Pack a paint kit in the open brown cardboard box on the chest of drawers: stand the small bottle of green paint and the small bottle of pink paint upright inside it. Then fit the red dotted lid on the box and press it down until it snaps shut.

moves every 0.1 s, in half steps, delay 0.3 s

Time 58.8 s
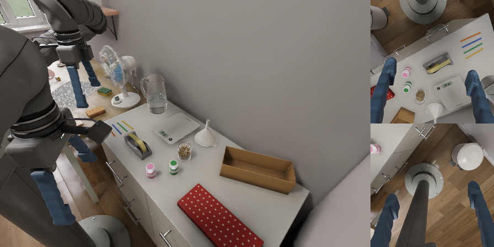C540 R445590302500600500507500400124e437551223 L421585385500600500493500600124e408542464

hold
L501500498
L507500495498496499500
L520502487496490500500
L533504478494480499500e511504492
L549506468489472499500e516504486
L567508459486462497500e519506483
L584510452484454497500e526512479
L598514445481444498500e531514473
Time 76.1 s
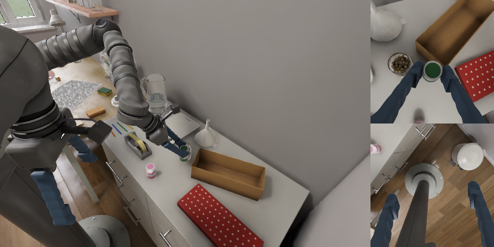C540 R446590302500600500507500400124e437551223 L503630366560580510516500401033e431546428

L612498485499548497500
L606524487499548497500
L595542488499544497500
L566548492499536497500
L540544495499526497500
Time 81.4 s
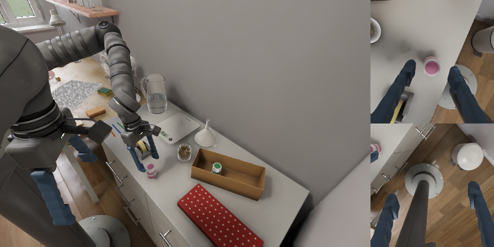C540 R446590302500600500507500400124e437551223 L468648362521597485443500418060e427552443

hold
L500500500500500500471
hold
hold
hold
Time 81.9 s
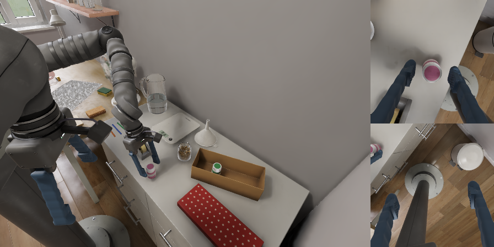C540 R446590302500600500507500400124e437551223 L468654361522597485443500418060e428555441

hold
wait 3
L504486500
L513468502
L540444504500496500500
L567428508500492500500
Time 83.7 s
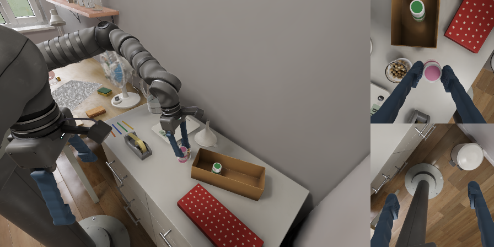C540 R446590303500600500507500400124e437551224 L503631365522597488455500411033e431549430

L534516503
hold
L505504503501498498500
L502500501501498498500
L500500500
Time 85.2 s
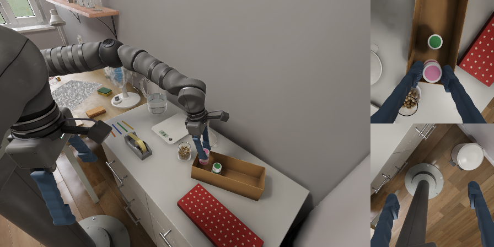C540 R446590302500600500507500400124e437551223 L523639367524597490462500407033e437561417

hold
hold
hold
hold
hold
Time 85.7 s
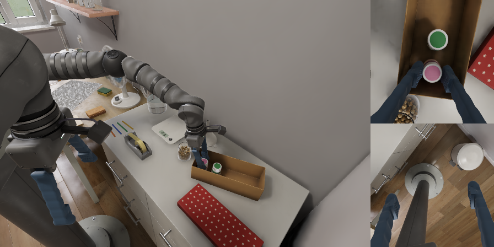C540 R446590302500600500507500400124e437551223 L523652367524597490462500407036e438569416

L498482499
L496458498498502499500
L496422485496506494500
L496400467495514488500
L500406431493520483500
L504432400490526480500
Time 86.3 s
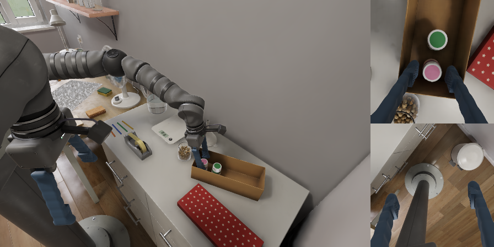C540 R446590302500600500507500400124e437551223 L523650367524597490462500407049e438567416

L508478375488528479500
L511514363486530478500
L513546364484530479500
L515562369482530478540
L514576376482530478540
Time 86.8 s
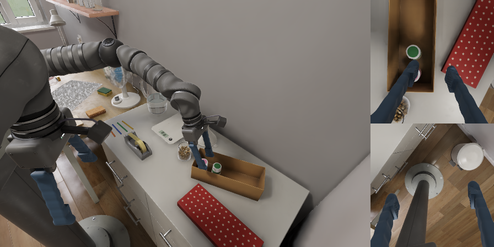C540 R446590302500600500507500400124e437551223 L523635355532593483451500413049e437560416

L512578384481528480540
L511570405484524483540
L508552433486516487540
L507532463493510492535
hold
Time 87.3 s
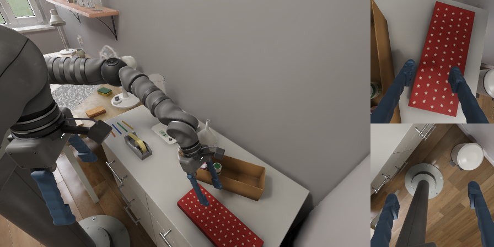C540 R446590302500600500507500400124e437551224 L525647326540584463432500427075e439574405

L503506495
hold
hold
hold
hold
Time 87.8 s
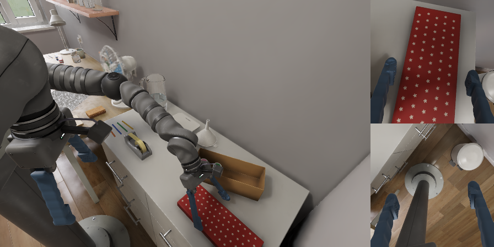C540 R446590302500600500507500400124e437551223 L527654317541580455427500432124e439583399

hold
L500506500
L500514500
L500528500
L500538500
L500540500
L500534500
hold
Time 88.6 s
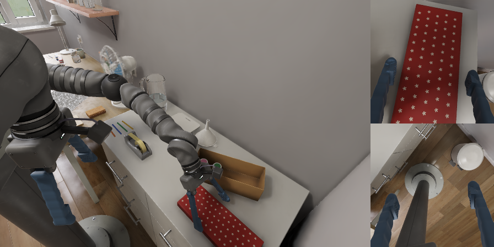C540 R446590302500600500507500400124e437551223 L527656317541580455427500432124e438584399

L500510500
hold
L500500500500500500489
hold
hold
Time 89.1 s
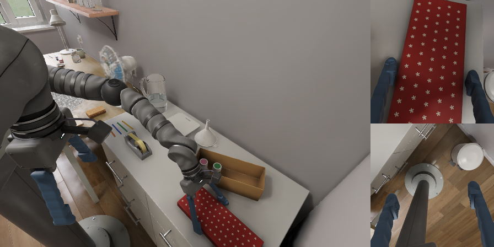C540 R446590302500600500507500400124e437551223 L527662317541580455427500432124e438588397

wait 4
L500500500500500500496
hold
hold
L500482500
L501458503500498500500
L503420508500490500500
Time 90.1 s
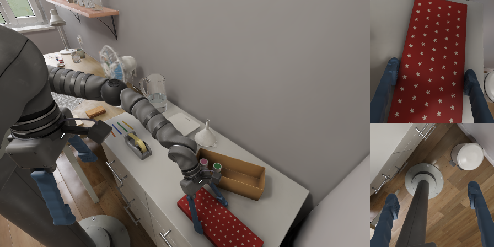C540 R446590302500600500507500400124e437551223 L527662317541580455426500432115e438588397

L506390516500484500500
L511372528502478501500
L516370545501474503500
L524386570503472504500
L534410594503472504500
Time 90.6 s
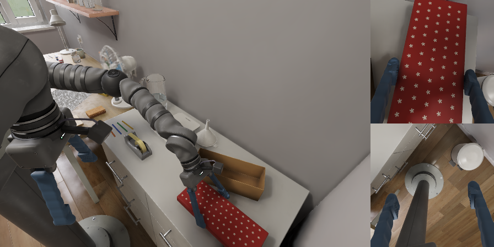C540 R446590302500600500507500400124e437551223 L527651318543579457430500429115e439581401

L541448616504472502500
L545486627504472500500
L546522629507472499500e495494542
L543542621508474497500
L536546600508478497500
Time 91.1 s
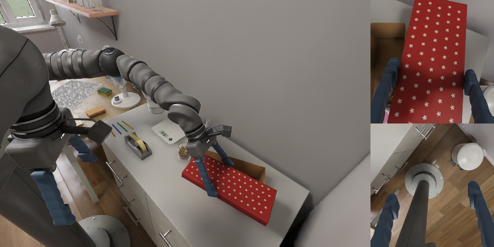C540 R446590302500600500507500400124e437551223 L534629336550581469446500416115e439565409

L525540572508484497500
L515526543505490498500
hold
hold
hold
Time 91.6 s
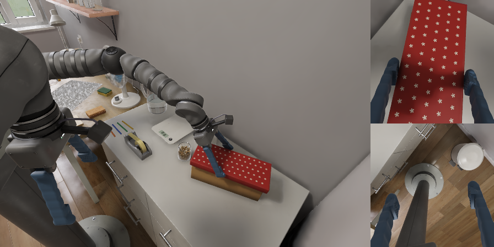C540 R446590302500600500507500400124e437551223 L541637357555581481460505408115e438566415

hold
L503506499
L503512499
L502518501500498500500
L501516503
L499512506
L496510509501500498500
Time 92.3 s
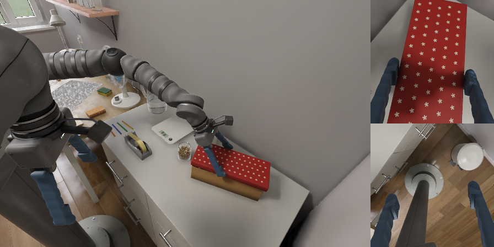C540 R446590302500600500507500400124e437551223 L542638358555581482462506408115e438567415

L496510509499500497500
L496512505497500496500
L499512502495500497500
L501512503492500498500
L501512503488500501500
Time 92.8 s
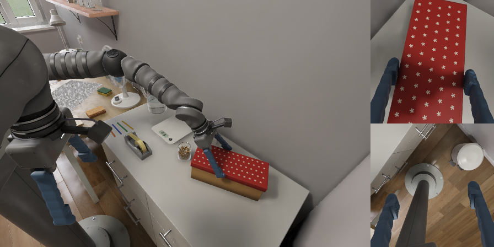C540 R446590302500600500507500400124e437551223 L542641360556581483462507408115e438568416

L502510501488500501500
L500506500492500503500
hold
L500500500
hold
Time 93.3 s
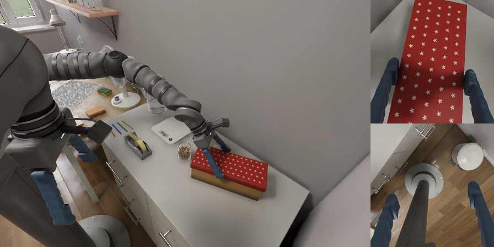C540 R446590302500600500507500400124e437551223 L541644360557579478462501407115e437571419

hold
hold
L501504498
L501508498
L501516498
L500522500
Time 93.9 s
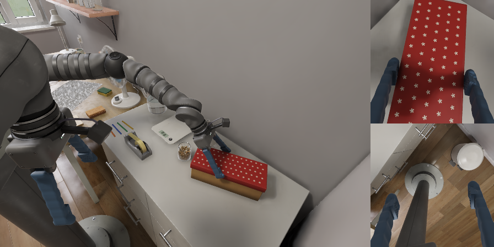C540 R446590302500600500507500400124e437551223 L541644360556580477462499407115e437572420

L500526500
L500528500
L500528500
L500530500
hold
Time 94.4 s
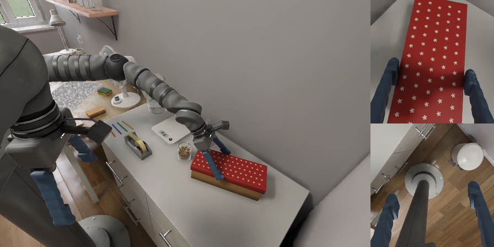C540 R445590302500600500507500400124e437551223 L542647360556579477462500407115e437574419

hold
L500518500
L500508500500500500510
L500506500
hold
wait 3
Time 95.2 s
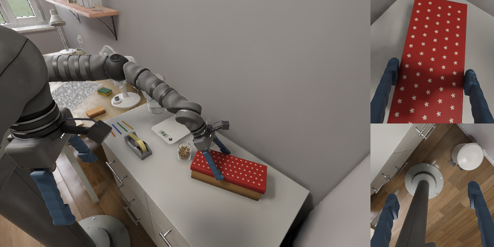C540 R445590302500600500507500400124e437551223 L542647360556579477462500407115e437574419

L498496499
L500488500
L500472500
L500448500
L495424502
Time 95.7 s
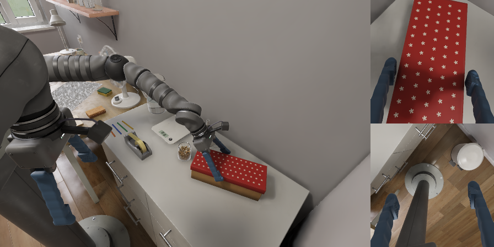C540 R446590302500600500507500400124e437551223 L542647360556579477462500407124e437574419

L473408509
L446406516
L424414523
L414426525
L425444521
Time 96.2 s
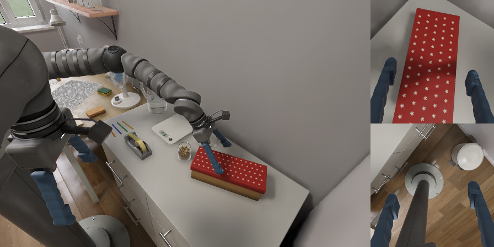C540 R446590302500600500507500400124e437551223 L539634360557579477462500407124e437567422

L443460517
L466478510
hold
L495498502
hold
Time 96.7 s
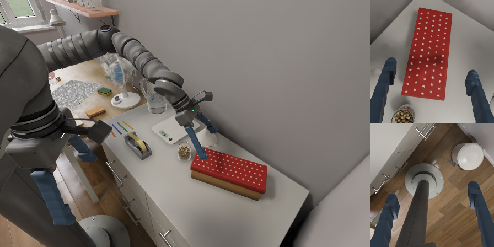C540 R446590302500600500507500400124e437551223 L525621364557579477462500407124e430553436

hold
hold
hold
hold
hold
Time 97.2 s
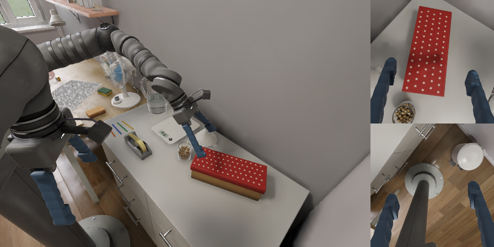C540 R446590302500600500507500400124e437551223 L524620365556579477462500407124e429552438

hold
hold
hold
hold
hold
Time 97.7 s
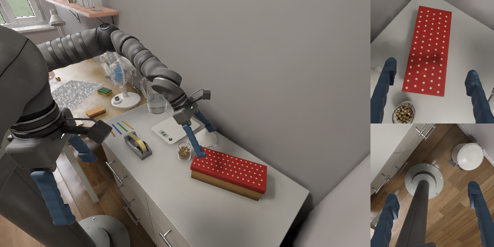C540 R446590302500600500507500400124e437551223 L524620365556579477462500407124e429552438

done
